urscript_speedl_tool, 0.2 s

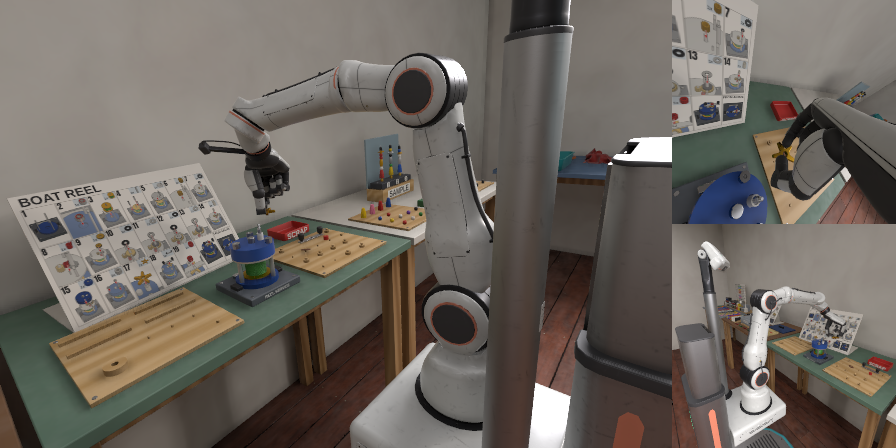R -219 259 976, 0 100 5, -3 -5 100, 8, tips 24 44 155, 25 85 157, 9 64 91, -14 60 81, -31 59 74. Base. Camera 426, -2 30 95, 100 8 0

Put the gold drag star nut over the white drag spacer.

speedl(in_tool([0.027, -0.213, -0.049, 0.00, 0.04, -0.84]), a=5)
rq_move(255)
set_thumb([0.000, 0.000, -0.005])
set_index([0.000, 0.000, 0.000])
set_middle([0.000, 0.004, -0.005])
set_ring([-0.004, 0.003, -0.009])
set_little([-0.001, 0.001, -0.005])
set_base([0.000, 0.000, 0.00])
